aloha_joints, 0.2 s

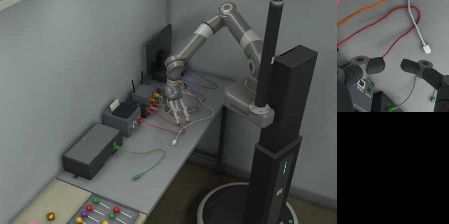R joints 27 74 68 124 -105 65 -97, 427 254 121, -1 13 -99, -99 14 3, 24, tips 0 -24 158, 30 125 157, 0 23 160, -30 125 157. Torso joints 891. Base. Camera -971 1521 1523, 60 -54 -60, -66 -75 1
[0.465, 1.290, 1.192, 2.157, -1.835, 1.142, -1.691, 0.16, 0.000, -0.024, 0.158, 0.030, 0.125, 0.157, 0.000, 0.023, 0.160, -0.030, 0.125, 0.157, 0.891, 0.000, 0.000, 0.000]

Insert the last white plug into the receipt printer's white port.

[0.405, 1.322, 1.139, 2.179, -1.829, 1.102, -1.927, 0.16, 0.000, -0.025, 0.158, 0.030, 0.125, 0.156, 0.000, 0.023, 0.160, -0.030, 0.125, 0.156, 0.892, 0.000, 0.000, 0.000]
